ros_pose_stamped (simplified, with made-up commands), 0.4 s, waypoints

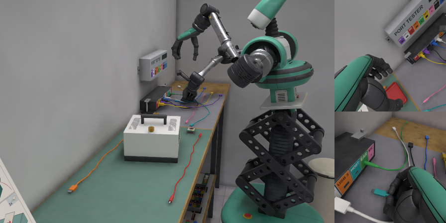R 531 24 -4, 44 10 -89, 22 -98 0, 0, tips 18 37 106, 20 53 108, 7 43 68, -10 40 61, -21 40 55. L 373 332 308, 0 0 -100, -100 0 0, 61, tips 15 -9 125, 21 -85 126, 4 -85 125, -12 -86 122, -27 -87 110. Base. Camera -232 1736 538, 42 -85 -30, -89 -45 1
right_pose: {position: {x: 0.5306, y: 0.0243, z: -0.0040}, orientation: {x: -0.967, y: -0.107, z: -0.231, w: 0.027}}
right_gripper: {position: 0.0000}
right_thumb: {thumb_x: 0.0179, thumb_y: 0.0370, thumb_z: 0.1059}
right_index: {index_x: 0.0195, index_y: 0.0527, index_z: 0.1079}
right_middle: {middle_x: 0.0066, middle_y: 0.0432, middle_z: 0.0680}
right_ring: {ring_x: -0.0097, ring_y: 0.0398, ring_z: 0.0608}
right_little: {little_x: -0.0212, little_y: 0.0396, little_z: 0.0549}
left_pose: {position: {x: 0.3729, y: 0.3315, z: 0.3077}, orientation: {x: 0.707, y: -0.707, z: 0.000, w: 0.000}}
left_gripper: {position: 0.0606}
left_thumb: {thumb_x: 0.0153, thumb_y: -0.0092, thumb_z: 0.1245}
left_index: {index_x: 0.0209, index_y: -0.0850, index_z: 0.1256}
left_middle: {middle_x: 0.0041, middle_y: -0.0847, middle_z: 0.1253}
left_ring: {ring_x: -0.0124, ring_y: -0.0856, ring_z: 0.1216}
left_little: {little_x: -0.0270, little_y: -0.0871, little_z: 0.1095}
base: {forward: 0.0000, left: 0.0000, turn_left: 0.000}

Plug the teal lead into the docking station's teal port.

right_pose: {position: {x: 0.5324, y: 0.0248, z: 0.0061}, orientation: {x: -0.966, y: -0.107, z: -0.232, w: 0.027}}
right_thumb: {thumb_x: 0.0179, thumb_y: 0.0405, thumb_z: 0.1045}
right_index: {index_x: 0.0197, index_y: 0.0487, index_z: 0.1055}
right_middle: {middle_x: 0.0066, middle_y: 0.0432, middle_z: 0.0650}
right_ring: {ring_x: -0.0097, ring_y: 0.0409, ring_z: 0.0581}
right_little: {little_x: -0.0214, little_y: 0.0413, little_z: 0.0520}
left_pose: {position: {x: 0.3731, y: 0.3317, z: 0.3075}, orientation: {x: 0.707, y: -0.707, z: 0.000, w: 0.000}}
left_gripper: {position: 0.0607}
left_thumb: {thumb_x: 0.0154, thumb_y: -0.0089, thumb_z: 0.1245}
left_index: {index_x: 0.0209, index_y: -0.0844, index_z: 0.1256}
left_middle: {middle_x: 0.0041, middle_y: -0.0844, middle_z: 0.1253}
left_ring: {ring_x: -0.0124, ring_y: -0.0858, ring_z: 0.1216}
left_little: {little_x: -0.0270, little_y: -0.0872, little_z: 0.1095}
base: {forward: 0.0001, left: 0.0000, turn_left: 0.000}
